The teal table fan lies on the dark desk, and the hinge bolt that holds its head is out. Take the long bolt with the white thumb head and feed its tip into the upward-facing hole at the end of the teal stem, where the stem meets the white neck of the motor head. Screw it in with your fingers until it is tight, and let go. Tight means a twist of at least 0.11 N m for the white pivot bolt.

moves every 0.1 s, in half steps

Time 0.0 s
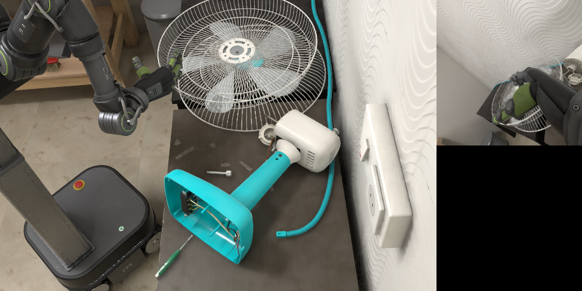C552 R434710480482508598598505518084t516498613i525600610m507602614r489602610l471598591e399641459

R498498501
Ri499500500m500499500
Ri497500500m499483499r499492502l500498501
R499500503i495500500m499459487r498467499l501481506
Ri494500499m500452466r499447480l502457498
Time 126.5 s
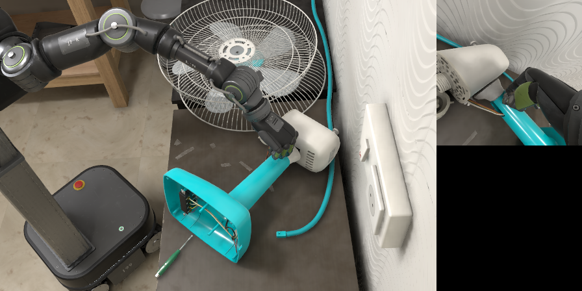C552 R506752432489599495586507449003t514538613i519563612m507550562r488546557l474544552e419684477

R499498498500506500500i501491498r500501498l500501499
R499498498497526499500t506521491i502486496
R499498498495546498500t506523490i502484495
R498498501492558497500t507522490i502486495r500501499
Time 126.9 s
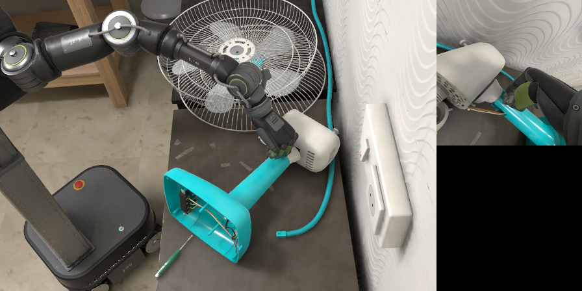C552 R506752432488599495574505432002t513538613i519562612m507550562r488547556l474545551e420688479

R497498499492556497500t508520491i502488496l500501500
R497498499495536498500t509519492i502489497
Rt510522490i502486496
Rt510523489i501485495
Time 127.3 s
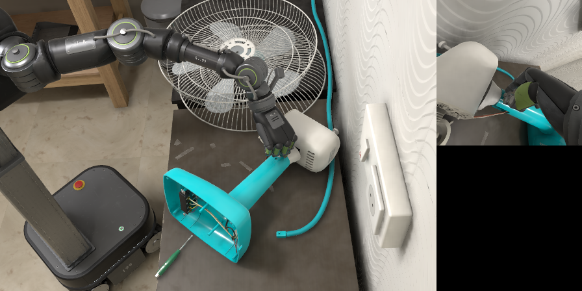C552 R506752432488599495558502419001t513538612i520562612m507550562r488548555l474546551e420694478

hold
Rt510521491i501487496
Rt505511497i501494499
Rt500501500i501500500
Rt500499500i501501500
Rt501499500i500502501
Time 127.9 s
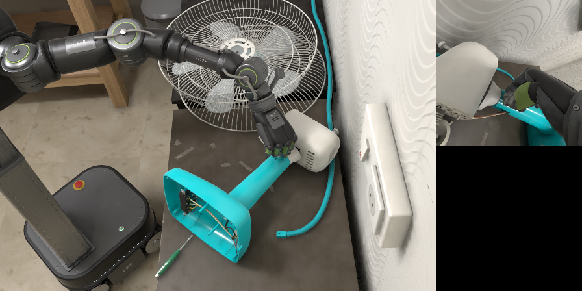C552 R506752432488599495558502419004t512536613i520563612m507550562r488548555l474546551e420694478

Rt501499500i500502501
Rt501498500i500503501
Rt502493500i498506501m500500504r500498502l500500502
Rt503493500m500500505r500499505l500498504
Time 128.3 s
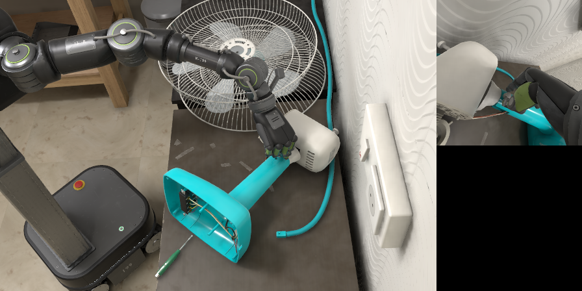C552 R506752432488599495558502418009t513533613i520567613m507550562r488547555l474546551e420694478

Rt503496500m500501506r500499505l500499503
Rm500500505r500500503l500499504
Rm500500504r500500502l500500503
Rr500500503l500499503
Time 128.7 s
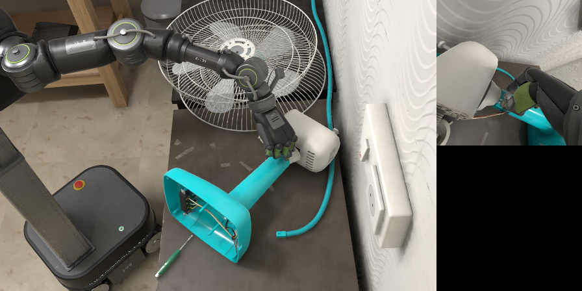C552 R506752432488599495558502418015t516529613i518570613m507550570r488546561l474544557e420694478

Rr500500503
Rm500500501l500500501
hold
R497496499502492499500
R498494501505460502500e498474510
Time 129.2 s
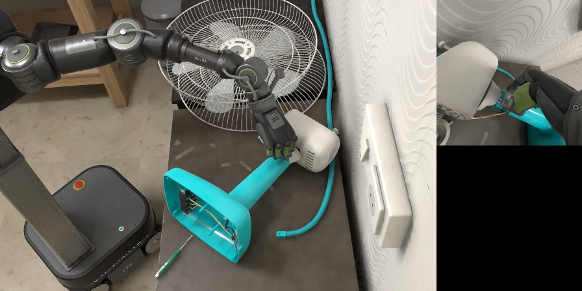C552 R506752432488599495558502419015t516529613i518570613m507550571r488546563l474544558e420694478

R498492501508428503500
R496492500510412502500
R496496500510410504500
R496500500510408504500
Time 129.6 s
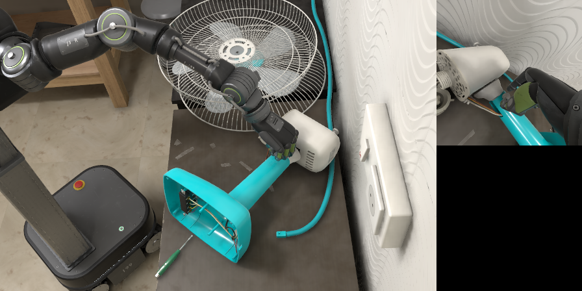C552 R506751432488599495592509462015t516529613i518570613m507550571r488546563l474544558e419681473

R498502501508412503500
R498500501505440502500
R498498501503468501500
R496498502
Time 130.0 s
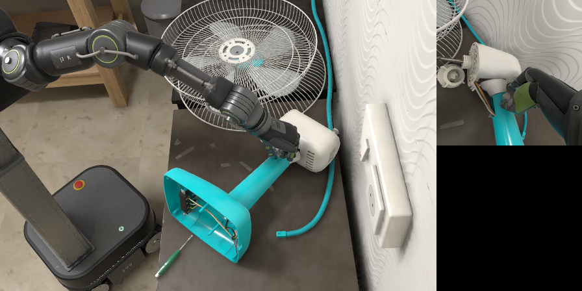C552 R506752432489599495599511506015t516529613i518570613m507550571r488546563l474544558e418678459

hold
hold
hold
R496498502500502500500t501502500
R496500502500504500500t501508501i501495500
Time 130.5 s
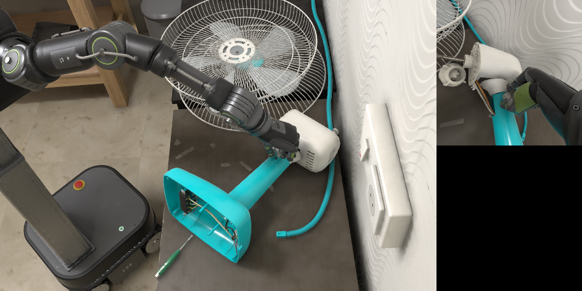C552 R506752432489599495599512506014t516530613i518570613m507550571r488546563l474544558e418678459

R499498503500506500500t500510500i501492499
R498498501500508500500t500506500i501492499
Rt500504500i500498500
R498498501497506499500t501500499i500501500
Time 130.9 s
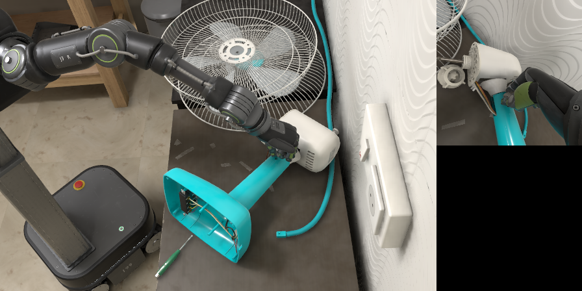C552 R505752432488599495599512502005t516535614i519563612m507550571r488546563l474544558e418678460

R498498501498506501500t501509497i500497499m500500499
R498498501498512501500t502515495i502490498m500500497r500500498l500500498
R498498501497532499500t502520493i502487497l501500498e504506540
R498498501494554496500m500500497r500500498l501500498
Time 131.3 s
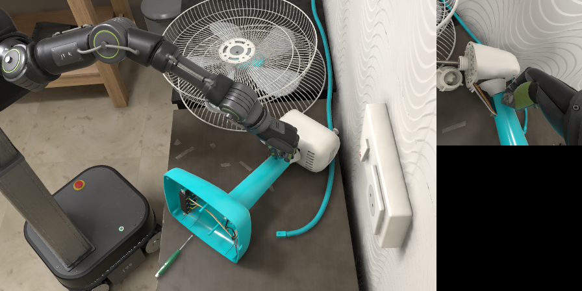C552 R505752432488599495599512491003t516537613i520562612m507550568r488546562l474544557e419678464

R499498503491566495500t503517494i501490497m500500497r500500498l501500498
R498498501491566495500t504516494r500500498
R498498501495544498500t506512496i501493498m500500497r500500498l500500498
Rt506515495i501491498r500500498l500500498
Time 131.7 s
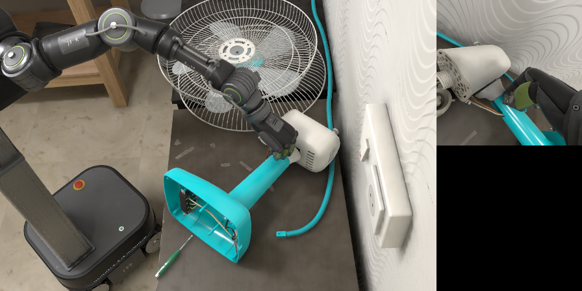C552 R506752433489599495587508452002t514538613i520561612m507550565r488546560l475544555e419683477

Rt505511497i500494499m500500498r500500498
Rt504507498i500497499m500500498r500500498l500500498
Rt504509497i500496499m500500498r500500498
R497498497497508499500t504508497i500497499
